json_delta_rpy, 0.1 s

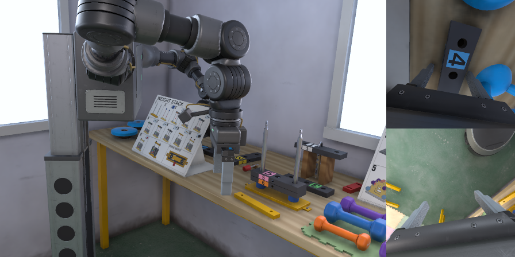R 354 -550 1015, 0 0 -100, 0 100 0, 110. L 431 383 779, 8 6 -99, 80 59 10, 77. Base. Camera 233 -1264 1308, 7 97 -25, 100 -7 3

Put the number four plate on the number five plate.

{"left": {"position": {"x": 0.1, "y": 0.0, "z": 0.3}, "grip": 0.37}}
